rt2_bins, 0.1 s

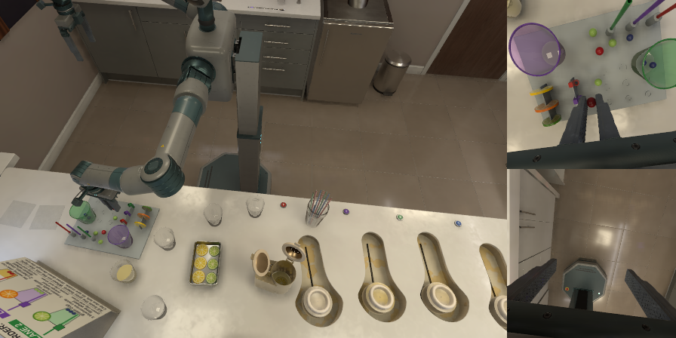R 621 1 396, 0 0 -100, 0 -100 0, 128. L 385 617 96, 0 0 -100, 98 -18 0, 17. Base. Camera -222 1100 1202, 4 -55 -83, -100 -9 1

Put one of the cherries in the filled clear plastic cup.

0 128 128 128 128 128 128 0 121 144 133 128 128 128 225 128 128 128
